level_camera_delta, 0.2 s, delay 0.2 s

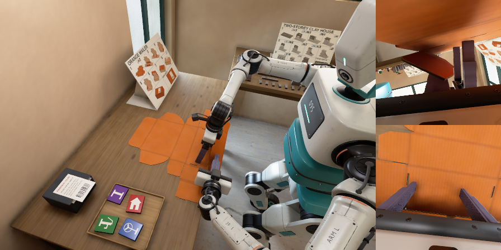R 104 730 569, -18 98 5, 28 0 96, 115. L 163 702 505, 23 26 94, -96 -11 27, 0. Base. Camera 1547, 4 71 71, 100 -6 0

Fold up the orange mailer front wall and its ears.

R502510501500500499501 L499507500498499500500 B500500500
